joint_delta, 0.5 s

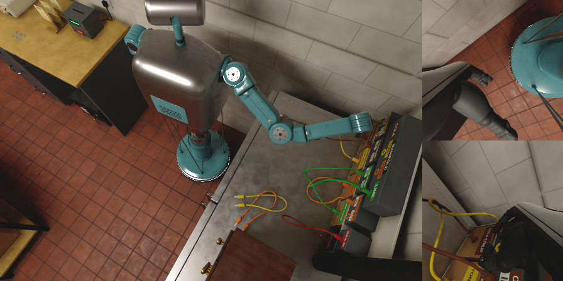R joints -47 54 96 72 71 -81 -60, 94 -814 1252, -5 -36 -93, 99 -14 0, 15, tips 17 26 106, 17 68 107, 7 44 74. L joints 5 6 -33 26 17 -39 26, 93 230 658, -75 -4 -66, -65 -16 75, 96, tips 15 12 123, 21 -106 124, 4 -106 125. Torso joints 525. Base. Camera -591 -466 2282, 33 20 -92, 43 -90 -5

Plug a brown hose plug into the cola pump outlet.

R508392514722551386648494t500502501i501498501m500500500 L500500500501500500500500m500500500 B500500500
